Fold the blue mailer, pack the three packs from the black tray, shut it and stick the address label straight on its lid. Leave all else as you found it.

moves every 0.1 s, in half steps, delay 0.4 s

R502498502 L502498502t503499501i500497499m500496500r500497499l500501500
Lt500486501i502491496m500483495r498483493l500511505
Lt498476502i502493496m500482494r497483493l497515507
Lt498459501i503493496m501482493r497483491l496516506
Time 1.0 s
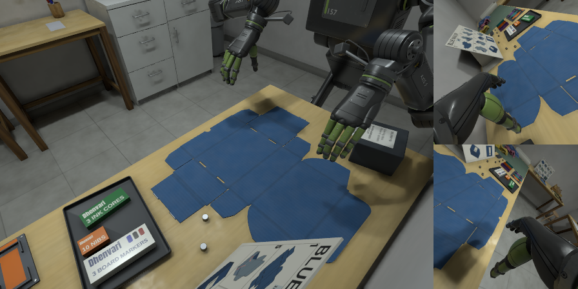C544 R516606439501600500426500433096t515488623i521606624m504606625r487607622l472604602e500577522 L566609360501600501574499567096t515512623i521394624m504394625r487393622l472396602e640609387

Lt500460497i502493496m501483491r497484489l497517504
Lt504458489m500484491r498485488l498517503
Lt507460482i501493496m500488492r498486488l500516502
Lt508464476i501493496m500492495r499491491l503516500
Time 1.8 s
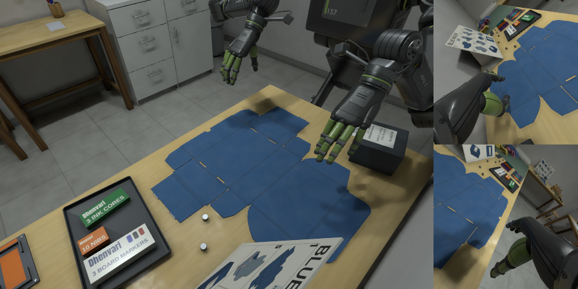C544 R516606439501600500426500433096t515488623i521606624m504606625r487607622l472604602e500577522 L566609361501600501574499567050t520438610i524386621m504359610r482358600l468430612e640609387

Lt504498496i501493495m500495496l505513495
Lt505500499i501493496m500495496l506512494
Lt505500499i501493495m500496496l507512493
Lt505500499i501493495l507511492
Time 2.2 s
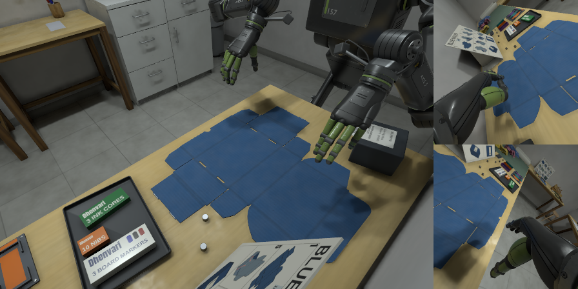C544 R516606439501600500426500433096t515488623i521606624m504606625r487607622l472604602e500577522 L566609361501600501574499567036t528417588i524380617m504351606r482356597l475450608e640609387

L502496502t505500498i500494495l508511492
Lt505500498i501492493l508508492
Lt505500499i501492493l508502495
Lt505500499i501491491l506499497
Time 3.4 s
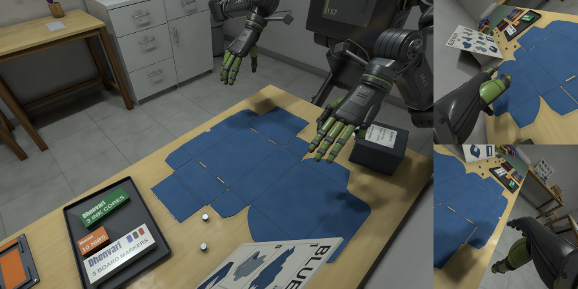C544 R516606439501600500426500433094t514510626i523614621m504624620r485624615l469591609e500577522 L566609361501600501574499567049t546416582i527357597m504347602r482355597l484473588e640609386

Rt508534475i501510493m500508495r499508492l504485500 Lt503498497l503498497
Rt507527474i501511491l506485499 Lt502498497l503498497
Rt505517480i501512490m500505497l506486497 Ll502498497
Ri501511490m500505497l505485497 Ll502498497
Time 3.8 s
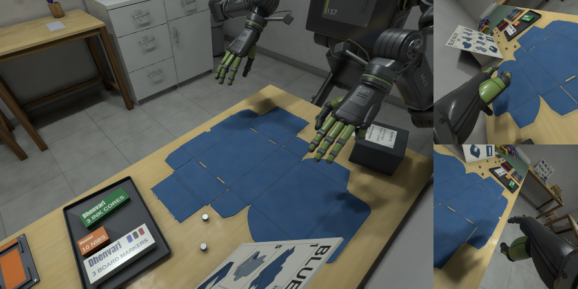C544 R516606439501600500426500433057t520561611i525624614m504642610r483642601l468570612e500577522 L566609361501600501574499567048t550414578i527357597m504347602r482355597l485473583e640609386

Rt503503496i501511489m500505496l504486496 Ll502498497
Rt504501499m500505496l505487495 Ll502499496
Rt505500500m500503497l507487494 Ll502499496
Rt505500499i500501499l507490494 Ll501499496
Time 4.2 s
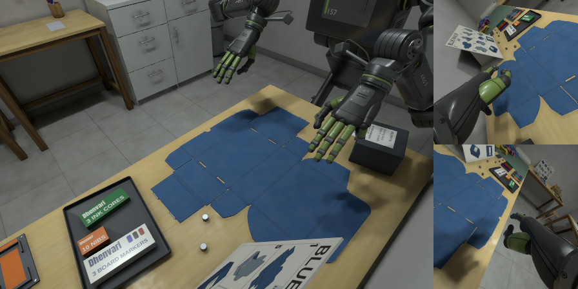C544 R516606439501600500426500433045t527582589i526637604m504649606r482645598l475555610e500577522 L566609361501600501574499567046t552412575i527357597m504347602r482355597l486472579e640609386

Rt505500499l507492494 Ll501498497
R502496502t505500498l507494495 Lt500501501l501498497
Rt505500499l508496495 Ll500498497
Rt505500499l507501498 Ll500498497
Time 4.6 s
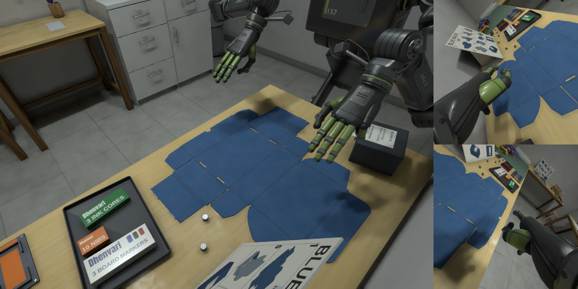C544 R516606439501600500426500433050t532583588i527644597m504653602r482645598l475541606e500577522 L566609361501600501574499567046t552412575i527357597m504347602r482355597l487472574e640609386

Rt505500499l506502499 Ll500498497
Rt505500498l505502499 Ll500498496
R502492502t504501497l505503499 L502492502l500498496
R502478502t504501497e500482500 L502478502l500498496e498480500
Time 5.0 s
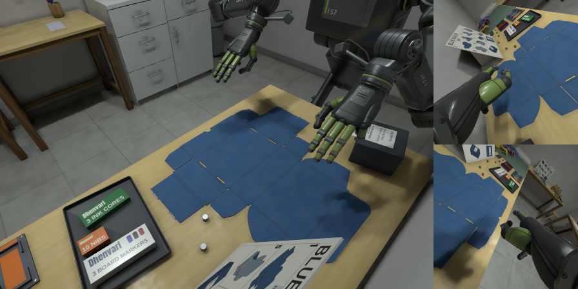C544 R516606439501600500426500433050t539583586i527644597m504653602r482645598l480530597e500577522 L566609361501600501574499567047t552413576i527357597m504347602r482355597l487470569e640609386

R502462500t504501497l504503499e500464500 L502462500l500498497e500464500
R500456500t504501497l504503499e500456500 L500454500l499498497e500456500
R500462502t504501497l504503499e500460502 L500460502l499498497e502460502
R502474502t503501497l504503499e500474502 L502474502l499498497e502474502
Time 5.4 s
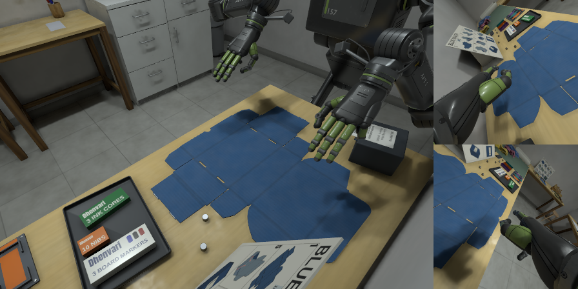C544 R516604439501600500426500433049t544584583i527644597m504653602r482645598l482528594e500575522 L566607361501600501574499567047t552413576i527357597m504347602r482355597l486468564e639608386

R502490502t503501497l504502498 Ll499498497
Rt503501497l504502498 Ll499498497
Rt503502497l504502498 Ll499498497
Rt502501497l503502498 Ll499498497
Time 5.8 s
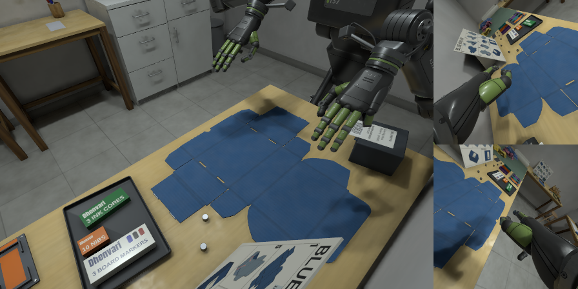C544 R516596439501600500426500433048t549585579i527644597m504653602r482645598l483528591e500567522 L566599361501600501574499567047t552413576i527357597m504347602r482355597l485465560e640600387

Rt501501498l503502498 Ll498498498
Rl503502498 Ll498498498 B499499501
Rl503502498 B498494504
Rt500500501l503502497 B495487508
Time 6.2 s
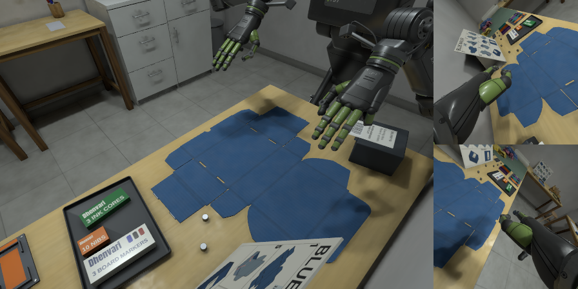C544 R516596439501600500426500433046t552587575i527644597m504653602r482645598l484527587e500567522 L566599361501600501574499567047t552413576i527357597m504347602r482355597l484462556e640600387

B492479513
Rl502502497 B489472518
Rl502502497 L498494508 B487465522
Rt499500500l502502497 B485460526
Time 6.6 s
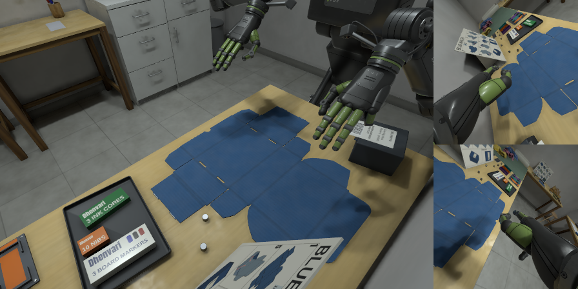C544 R516596440500600500427500432046t552587575i527644597m504653602r482645598l485527584e498567523 L567599362501600501573499568047t552413576i527357597m504347602r482355597l482461555e640600389

Rl502501497 B483454530
Rl502501497 B482449533
Rl502501497 B480444536
Rl501502497 B479440539
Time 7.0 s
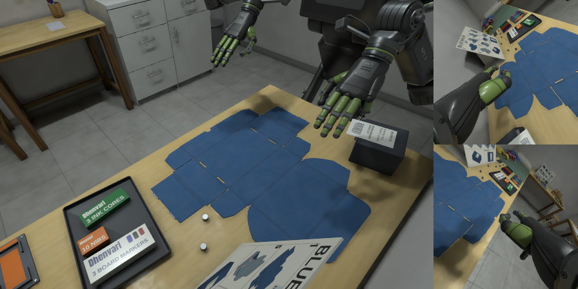C544 R513596450501600500432500427046t552587576i527644597m504653602r482645598l486528578e490567530 L570599376501600501568499574047t552413576i527357597m504347602r482355597l482461554e640600405

Rl501502497 B478437541
Rl501502497 B477435542
Rl501502497 B476433543
Rl501502497 B477433543
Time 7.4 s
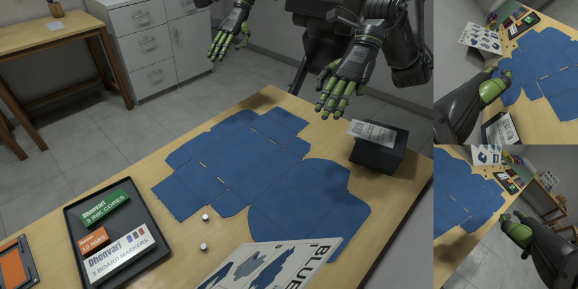C544 R509596460501600500440500420046t551587576i527644597m504653602r482645598l487528575e477567539 L572599392501600501560499580047t552413576i527357597m504347602r482355597l482461554e639600431

Rl500502497 B477433543
Rl500502497 B476433543
Rl500502497 B477437541
Rl500502496 B478438540
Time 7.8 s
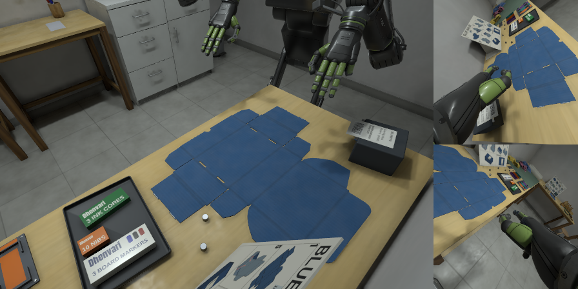C544 R500596476501600500452500412046t551587576i527644597m504653602r482645598l487530570e459567547 L572599418500600501548499588047t552413576i527357597m504347602r482355597l482461554e634600462

Rl500502496 B479441538
Rl500502496 B481446535
Rl499502497 B482451532
Rl499502497 B484457528
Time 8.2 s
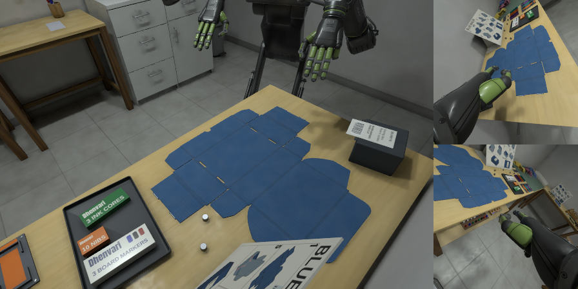C544 R490596488501600500463500407046t551587576i527644597m504653602r482645598l486532565e441567554 L569599439500600501537499593047t552413576i527357597m504347602r482355597l482461554e625600492

Rl499502497 B486462524
Rl499502497 B489468520
Rl499502497 B491475516
Rl499502497 B493483512
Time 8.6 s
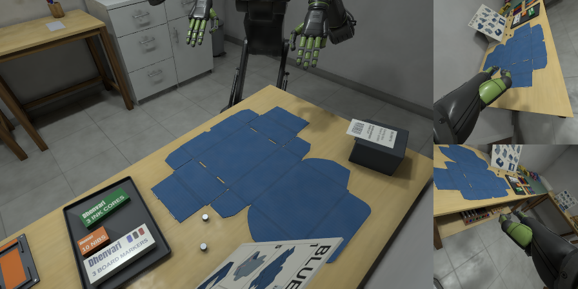C544 R483596495501600500471500404046t551588576i527644597m504653602r482645598l486534561e426567557 L566599454501600501529499596047t552413576i527357597m504347602r482355597l482461554e616600513

Rl499502497 B496490507
Rl498502498
Rl498502498
hold
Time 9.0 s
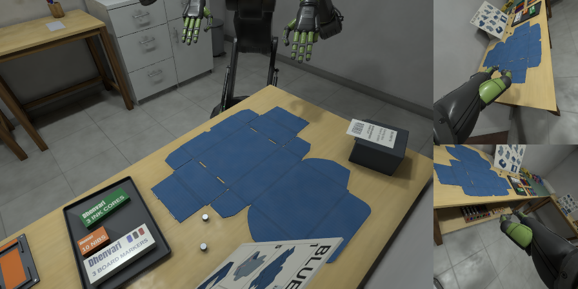C544 R478596500501600500476500403046t551587576i527644597m504653602r482645598l484537557e419567558 L563599462501600501524499597047t552413576i527357597m504347602r482355597l482461554e610600524

hold
hold
hold
hold
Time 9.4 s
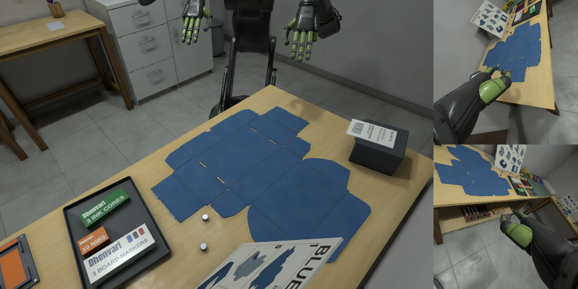C544 R478596499501600500477500403046t551587576i527644597m504653602r482645598l482539555e418567559 L563599462500600501523499597047t552413576i527357597m504347602r482355597l482461554e610600525

hold
hold
B501498502
B503494506
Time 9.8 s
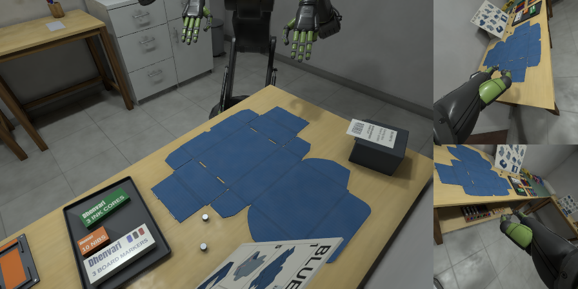C544 R478596500501600500476500403046t551587576i527644597m504653602r482645598l482539554e418567559 L563599463500600501523499597047t552413576i527357597m504347602r482355597l482461554e610600525

B506488511
B509481516
B512475521
B514470526
B517466531
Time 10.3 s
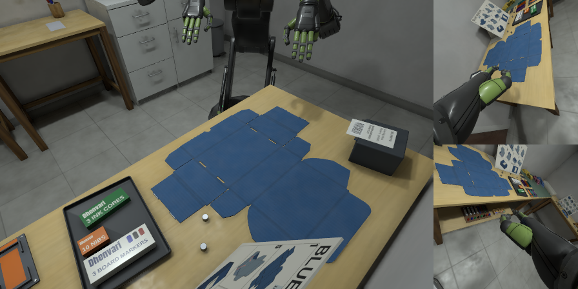C544 R477596498500600500479500402046t551587576i527644597m504653602r482645598l482539554e416567556 L563599462500600501521499598047t552413576i527357597m504347602r482355597l482461554e608600526

B519461536
B522456540
B524452544
B526449546
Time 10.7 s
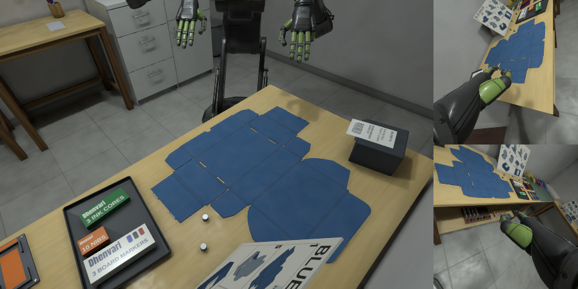C544 R471596491501600500486500401046t551587576i527644597m504653602r482645598l482539554e406567544 L560599462500600501514499599047t552413576i527357597m504347602r482355597l482461554e600600528

B528446549
B530443552
B531440555
B532438557
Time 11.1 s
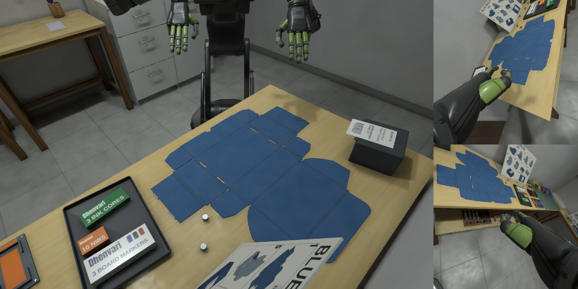C544 R464596478501600500499500400046t551587576i527644597m504653602r482645598l482539554e392567522 L555599461500600501501499600047t552413576i527357597m504347602r482355597l482461554e586600532

B533437557
B534436558
B534436559
B534436560
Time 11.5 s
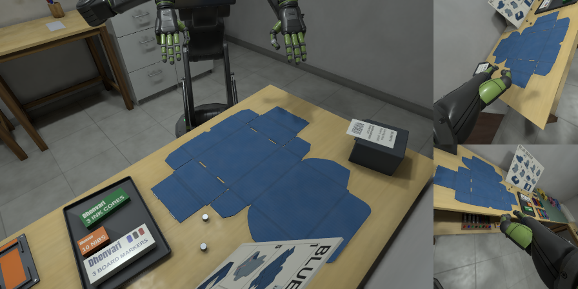C544 R456596457501600500517500402046t551587576i527644597m504653602r482645598l482539554e379567491 L549599457500600501482499598047t552413576i527357597m504347602r482355597l482461554e569600533

B533437558
B532438557
B531439555
B530441553
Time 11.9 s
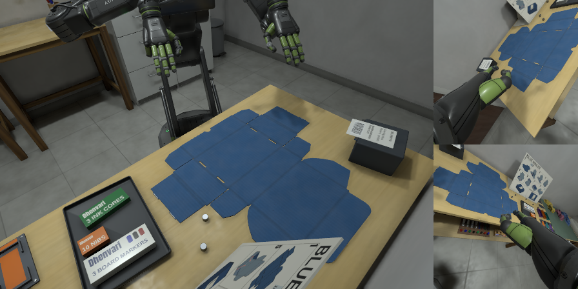C544 R452596439501600500533500406046t551587576i527644597m504653602r482645598l482539554e370567456 L544599454500600501467499594047t552413576i527357597m504347602r482355597l482461554e549600532

B529444551
B527448548
B525450545
B523454541
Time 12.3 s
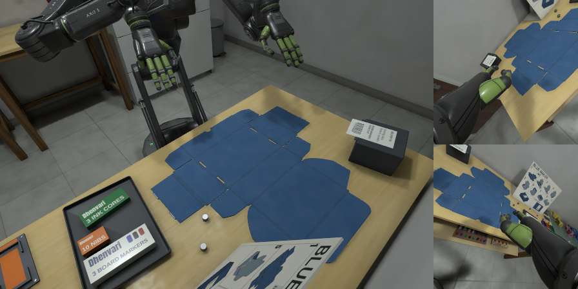C544 R452596419501600501548500412046t551587576i527644597m504653602r482645598l482539554e368567422 L539599449500600501452499588047t552413576i527357597m504347602r482355597l482461554e532600527

B520460537
B518464533
B515469528
B513474523
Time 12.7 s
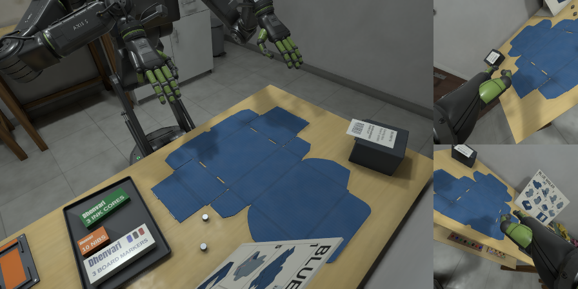C544 R453596403501600501560500420046t551587576i527644597m504653602r482645598l482539554e370567394 L536599445500600501440499580047t552413576i527357597m504347602r482355597l482461554e518600521

B510479518
B507485513
B504491508
hold
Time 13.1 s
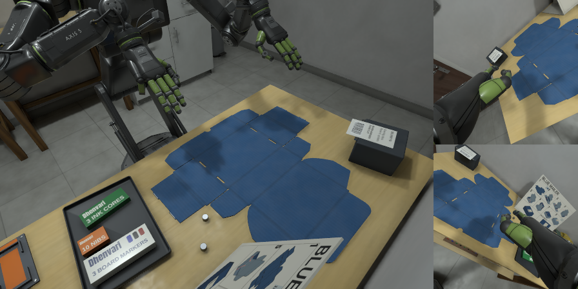C544 R456596392500600501567500426046t551587576i527644597m504653602r482645598l482539554e374567377 L535599442499600501433499574047t552413576i527357597m504347602r482355597l482461554e510600516

hold
hold
hold
hold
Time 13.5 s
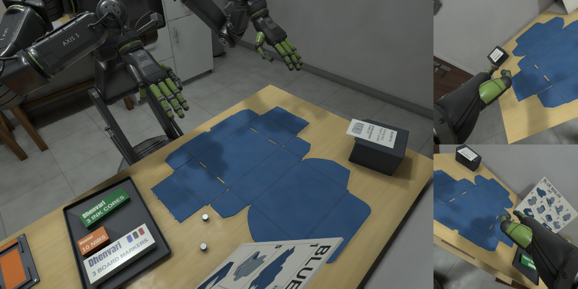C544 R457596390500600501569500427046t551587576i527644597m504653602r482645598l482539554e375567372 L535599441499600501431499573047t552413576i527357597m504347602r482355597l482461554e507600514

hold
hold
hold
R496502496500498500500 L500502502500502500500
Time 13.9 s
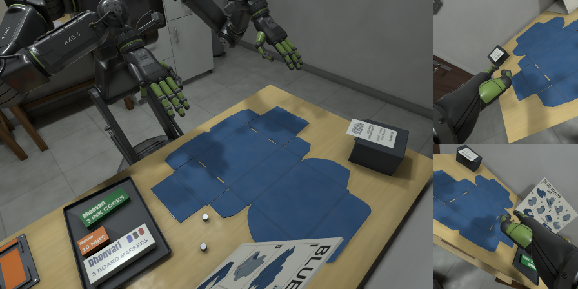C544 R457596390500600501569500427046t551587576i527644597m504653602r482645598l482539554e375567372 L535599441499600501431499573047t552413576i527357597m504347602r482355597l482461554e508600514

R482526457504488506500 L504524500506514504500
R466552418509478512500 L510546499512526507500
R459564398511474515500 L512556495514532509500
R461564396511474513500 L514556491514532509500
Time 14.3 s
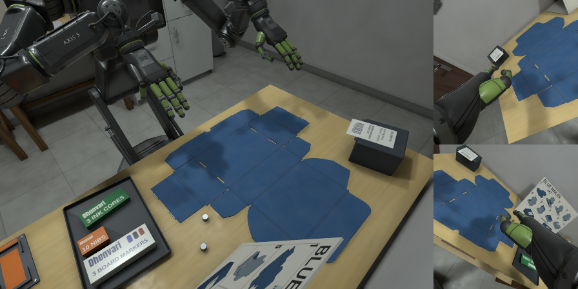C544 R457596390500600501569500428046t551587576i527644597m504653602r482645598l482539554e374567372 L535599441499600501432499573047t552413576i527357597m504347602r482355597l482461554e507600514

R467566396509476512500 L519558487514530509500
R477566401507478510500 L523558483512528507500
R494560418506484506500 L529556475508520504500
R513554437502490504500 L534552468504510502500
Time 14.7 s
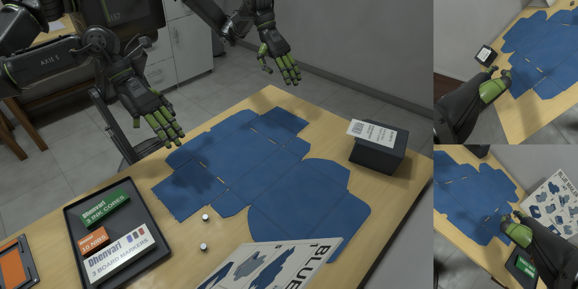C544 R448611367488599508581515444046t551587576i527644597m504653602r482645598l482539554e359567373 L538612440494599513452486587047t552413576i527357597m504347602r482355597l482461554e508599516

R529552449 L536550460
R536552456e556514499 L538550458500502500500
R532540468e546510500 L530538465
R523524477e536512504 L521526477498500498500
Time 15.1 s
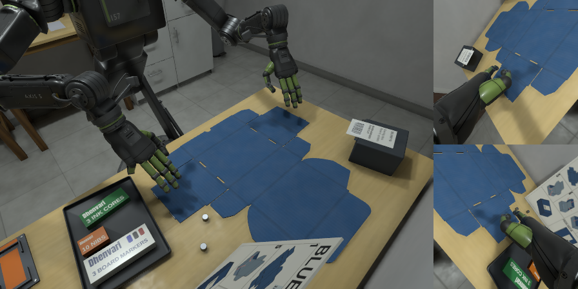C544 R449624350482598510586521453046t551587576i527644597m504653602r482645598l482539554e361569373 L545625434492598520464479591047t552413576i527357597m504347602r482355597l482461554e509597511

R517518485e528514505 L515518483
R513516487e528506501 L513516485
R508512492500500500500e518506503 L506510490
hold
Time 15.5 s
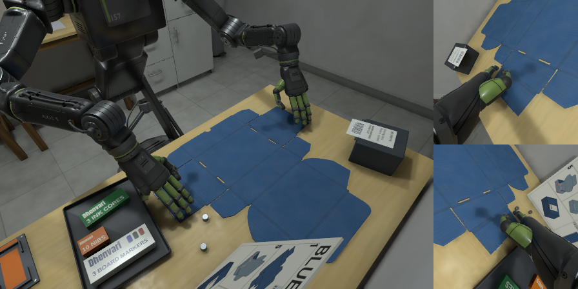C544 R454632343481598510586521453046t551587576i527644597m504653602r482645598l482539554e371572373 L550633427492598520465478591047t552413576i527357597m504347602r482355597l482461554e509595503

L500498502
hold
hold
hold
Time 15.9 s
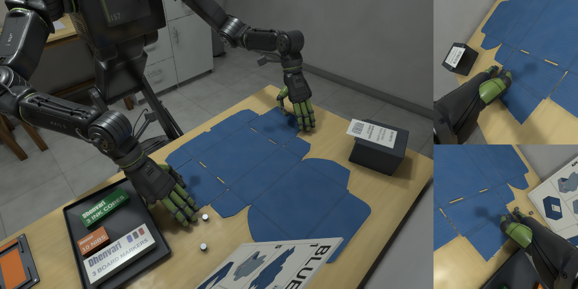C544 R456635341482598510586521453046t551587576i527644597m504653602r482645598l482539554e374573374 L552635425492598520465479591047t552413576i527357597m504347602r482355597l482461554e509594500

L500498502
L500500502
R498500502 L500500502
R498500502500498498500 L500500502
R498500500 L500502502
R500500500500500500500
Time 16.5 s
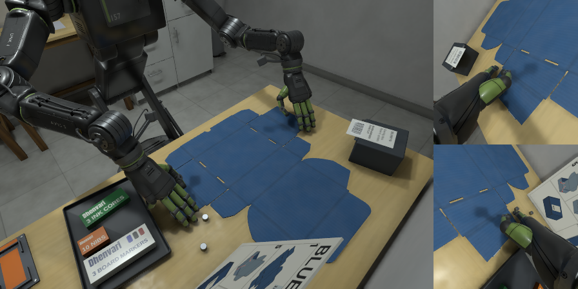C544 R456635341482598510586521453046t551587576i527644597m504653602r482645598l482539554e374573374 L552636425492598519464479591047t552413576i527357597m504347602r482355597l482461554e509594500

R500502502 L498502502
R500502504
hold
hold
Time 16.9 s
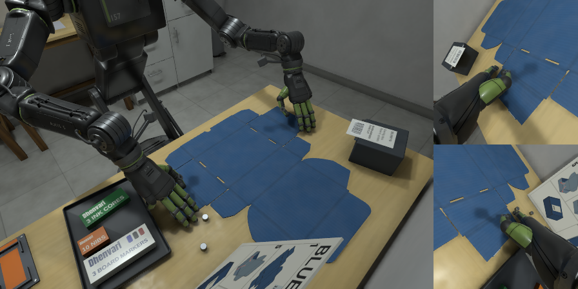C544 R456636340482598510586520453046t551587576i527644597m504653602r482645598l482539554e374574374 L553636425492598519464479591047t552413576i527357597m504347602r482355597l482461554e509594500

hold
Rm500499500
Rm500500499
Rm500500499 L500500502
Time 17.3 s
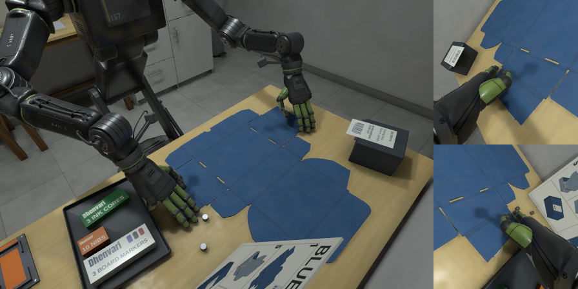C544 R456636341482598510586520453046t551587576i527644597m504653602r482645598l482539554e374574374 L552637425492598519464479591047t552413576i527357597m504347602r482355597l482461554e509594500

R498500500
Rm500500501 L498502502
R500502502
Rm500498503
Rm500498503 L500500502m500501501
Rm500497504 Lm500501502
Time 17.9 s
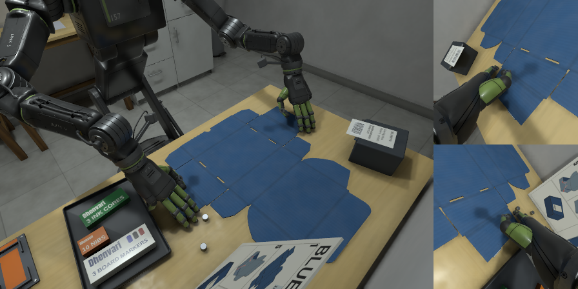C544 R456636340482598510586521453046t551587576i527644597m504654601r482645598l482539554e374574374 L553637425492598519464479591047t552413576i527357597m504347602r482355597l482461554e509594500

Rm500497504
Rm500497503 Lm500502503
R492500510m501502497 L494500510m500501501
R483502523m501505493 L483500525m500496494
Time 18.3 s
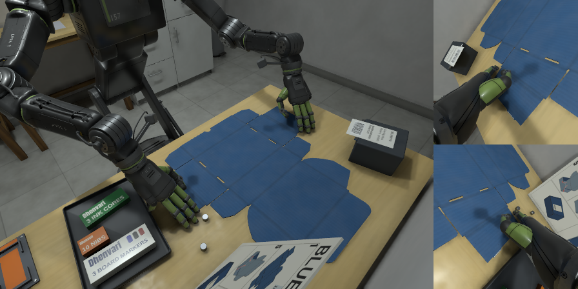C544 R457637340483598510586520453046t551587576i527644597m504654602r482645598l482539554e374574374 L553638425493598519464480591047t552413576i527357597m504346601r482355597l482461554e509594500

R472502533 L476502537m500495493
R468498538m502505492 L474502537m500495493
R470498537m501505492 L474500533m500495492
R470500537500502502500 L474498531m501495492
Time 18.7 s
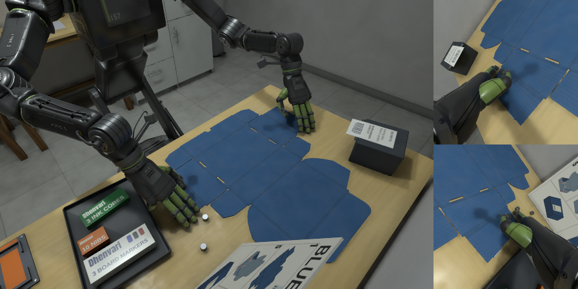C544 R456637341483598509586519453046t551587576i527644597m504653602r482645598l482539554e371574374 L552637426493598519464480591047t552413576i527357597m504346602r482355597l482461554e508596503

R470500537m499504495 L474500531500502500500m501495492
R470500537502502500500m499502497 L474502531m500499498
R470502537502502500500m499499501 L476502531500502502500m500502503
R470500537500502500500m499494507r501499501 L476502531502502502500m500503504
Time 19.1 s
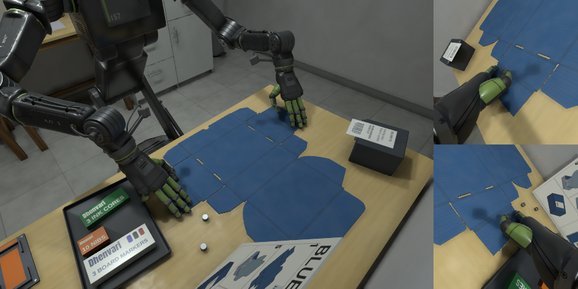C544 R450637349482598510586520453048t551587576i527644597m505658597r482645598l482539554e363574375 L546638433493598519464480591049t552413576i527357597m504342597r482355597l482461554e506600512

R470500537i500499500m500492510 L474504531502502500500m500502502
R468502534500502502500m500487515r501498502 L474504531502502500500t500499499m500501501
R468502536t501500499m501488513r500500501 L474504533502502502500t500499498m500499498
R468504536502502502500m500488513r500501500 L476502533m500497495
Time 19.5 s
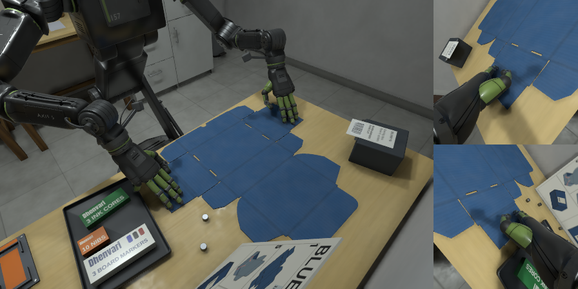C544 R443637357483598510585520452049t551587576i527644597m504660594r482645597l482539554e355574376 L541638440493598518466480592049t552413576i527357597m504341595r482355597l482461554e504603519

R468506536i500501500m501489512 L476502531504502502500m500495492
R466504538504502504500m500491510r500500499 L474504531m500495492
R466504538t500500501r499502498 L474502531502502502500t500500501m499496493
R466506538504502506500m501491510r499503496 L476500531i500501501m499502502r500501502
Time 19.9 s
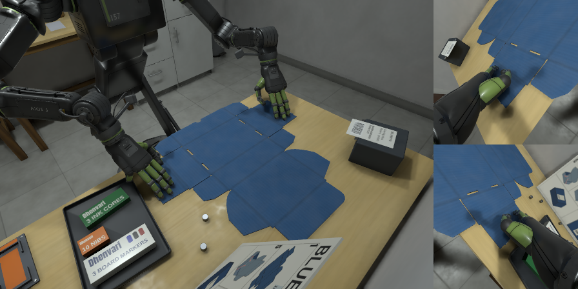C544 R437637364484598509585518450046t552587575i527643597m504654600r483645598l482539554e348573378 L536638446494598518467481592048t552413575i527357597m505342596r482355597l482461554e502605527

R472506531 L481502523i500502503m500506509r500503505
L489502513i499503504r500505506
R494506506t499500500m501493507 Lt500500499i499504505r500506507
Rm501497503 L500504502i499502503m501501501
